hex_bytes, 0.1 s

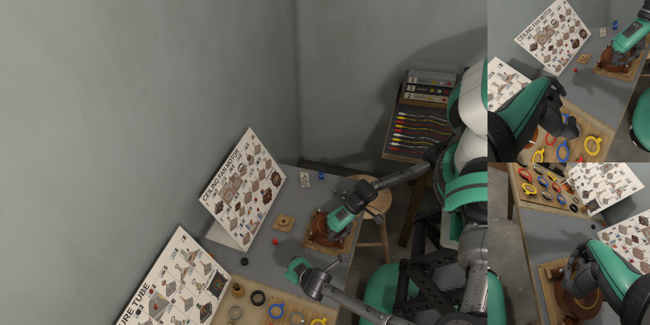R 191 1167 751, 0 100 0, -93 0 -37, 3, tips 18 33 106, 19 59 108, 7 44 69, -10 41 61, -22 40 55. L 55 1047 539, 16 98 9, 52 -1 -85, 31, tips 16 -15 107, 16 -78 108, 6 -44 75, -10 -40 66, -22 -39 59. Base. Camera 1235, -9 70 71, 99 13 0

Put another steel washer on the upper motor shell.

80F7EF80C800800800FCD800800800800800800800800800800800800800800800800800800800800800AC2800800800800800800800800800800800800800800800800800800
